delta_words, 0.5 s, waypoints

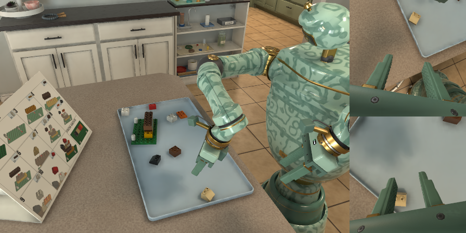R 72 620 631, -35 93 13, 33 -1 94, 37. L 282 521 517, -55 82 16, 28 0 96, 50. Base. Camera 707, 0 57 82, 100 0 0

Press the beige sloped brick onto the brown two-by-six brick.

R right 28 down 30 near 46 tipnear 1 cw 15 tipright 1 L right 0 tipaway 0 B500500500
